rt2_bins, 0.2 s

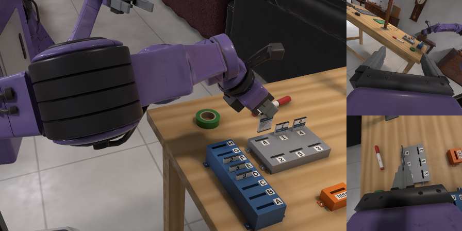R 641 -99 114, 68 19 -71, 22 -97 -6, 3. L 410 438 166, 61 -79 -7, -76 -61 22, 94. Camera 330 -683 547, 14 80 -58, 99 -17 1

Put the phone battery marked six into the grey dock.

0 128 128 122 128 128 128 254 128 128 128 128 128 128 0
